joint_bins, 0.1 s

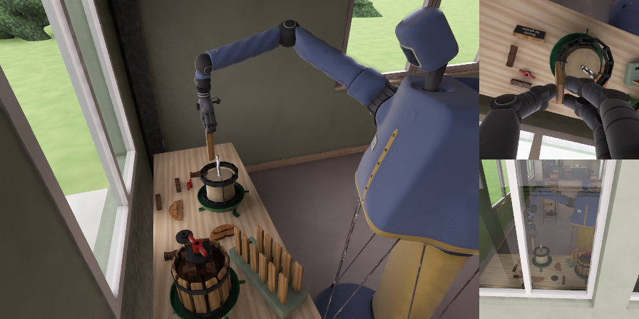R joints 121 35 -131 81 -73 30 1, 887 -374 461, -2 2 -100, -64 77 3, 5, tips 0 -13 176, 15 15 178, -15 15 178. Torso joints 777. Base. Camera 471 882 1095, 17 -83 -54, -98 -18 -4

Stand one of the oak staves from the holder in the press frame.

126 129 129 129 129 126 129 0 128 128 128 128 128 128 128 128 128 128 128 128 128
